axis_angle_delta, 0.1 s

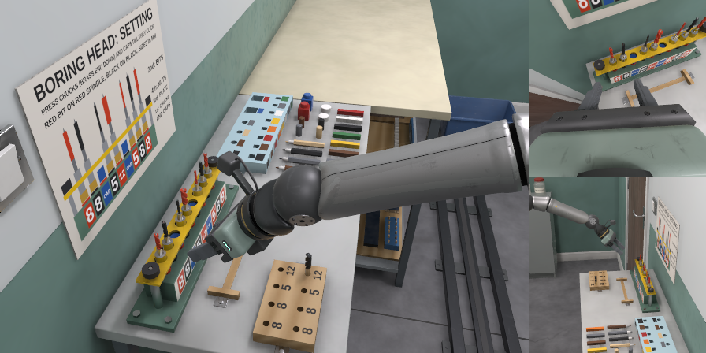R 742 174 994, 69 -21 -69, -29 -96 0, 60. Base. Camera 526 683 1515, 19 -79 -59, -97 -22 -2

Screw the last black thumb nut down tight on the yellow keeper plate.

position: -2.4 -0.8 -0.1; rotation: -0.16 0.69 -0.71 0.7
base: 0.0 0.0 0.0
